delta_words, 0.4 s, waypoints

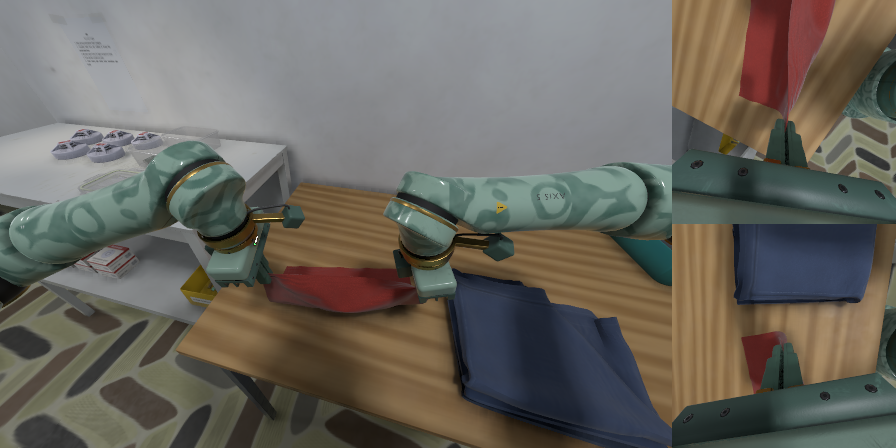R 162 344 237, 30 94 16, 1 17 -99, 2. L -128 328 248, 9 98 18, -3 18 -98, 2. Base. Head 0 40. Camera 1265, 0 64 77, 100 0 0

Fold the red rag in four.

R left 1 down 29 near 29 tipnear 3 cw 1 open 1 L left 1 down 29 near 30 tipnear 1 close 2 B500500500
